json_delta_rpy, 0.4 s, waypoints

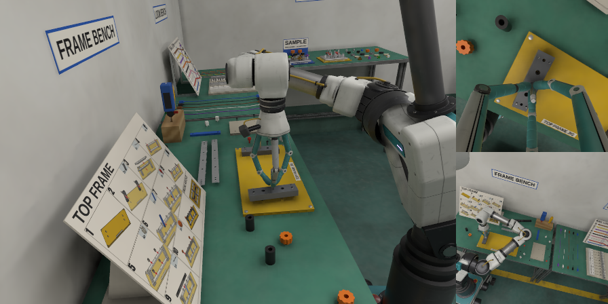R 417 -43 56, 0 0 -100, 10 -99 0, 4, tips 0 -8 198, 8 4 199, -7 4 199. Base. Camera 444 651 510, 11 -88 -46, -99 -9 -7

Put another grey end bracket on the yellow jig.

{"arm": {"position": {"x": 0.8, "y": 2.1, "z": 0.3}, "rotation": {"roll": 0.1, "pitch": 0.1, "yaw": -2.7}, "grip": 0.00, "thumb": {"thumb_x": 0.0, "thumb_y": 4.5, "thumb_z": -1.9}, "index": {"index_x": -10.2, "index_y": -3.4, "index_z": -3.5}, "middle": {"middle_x": 10.7, "middle_y": -3.4, "middle_z": -4.0}}, "base": {"forward": 0.0, "left": -0.1, "turn_left": 0.0}}
